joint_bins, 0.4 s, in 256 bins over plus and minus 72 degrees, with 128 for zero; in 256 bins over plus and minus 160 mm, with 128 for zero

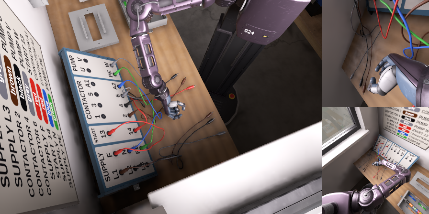R joints 59 68 -95 99 129 -28 51, 427 -165 76, -15 96 -24, 62 -10 -78, 10, tips 14 23 91, 14 55 92, 5 36 63, -9 34 56, -18 33 50. Torso joints 747. Base. Camera 750 -201 958, -33 -7 -94, -32 95 4

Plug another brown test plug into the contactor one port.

126 119 136 121 125 114 91 33 128 128 128 128 128 128 128 128 128 128 128 128 128 128 128 128 128 128 128
